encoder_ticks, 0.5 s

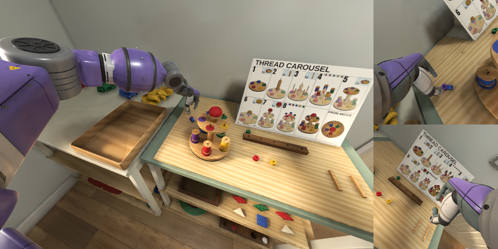R joints 102 72 -44 105 -102 83 -161, 534 -345 231, 0 0 -100, 99 17 0, 12, tips 17 28 106, 18 66 108, 6 43 74, -10 40 66. L joints 132 40 -114 82 81 -40 32, 664 169 74, 0 -1 -100, -95 33 0, 19, tips 15 -23 124, 15 -71 125, 6 -43 74, -10 -40 66. Torso joints 331. Base. Head 20 43. Camera 191 28 436, 69 24 -68, 33 -94 0
3212,2864,1553,3242,888,2989,212,12,17,28,106,18,66,108,6,43,74,-10,40,66,3554,2503,755,2986,2968,1593,2407,19,15,-23,124,15,-71,125,6,-43,74,-10,-40,66,331,0,0,2048,2271,2540

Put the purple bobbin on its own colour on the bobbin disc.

3213,2863,1553,3241,888,2991,212,12,17,27,106,17,66,108,6,43,74,-10,40,66,3525,2486,733,2980,2893,1616,2512,19,15,-24,124,15,-71,125,6,-43,75,-10,-40,66,330,0,0,2048,2270,2539
